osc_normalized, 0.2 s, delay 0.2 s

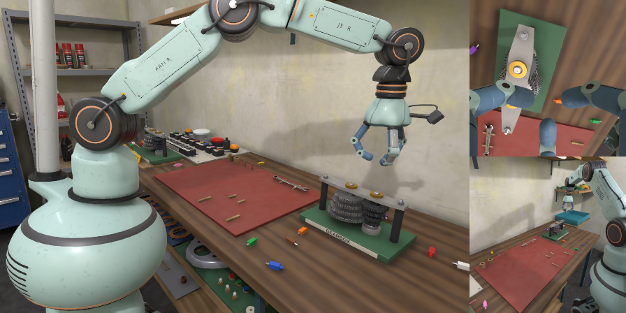R 347 -518 1035, 1 -1 -100, -87 49 -1, 30, tips 0 -23 133, 20 12 132, -20 12 132. Base. Camera -362 -630 1246, 76 58 -30, 61 -79 1

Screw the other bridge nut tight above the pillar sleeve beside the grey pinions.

[0.000, 0.000, 0.000, 0.000, 0.000, 0.000, 0.57, 0.000, 0.000, 0.000, 0.000, 0.000, 0.000, 0.000, 0.000, 0.000, 0.000, 0.000, 0.000]
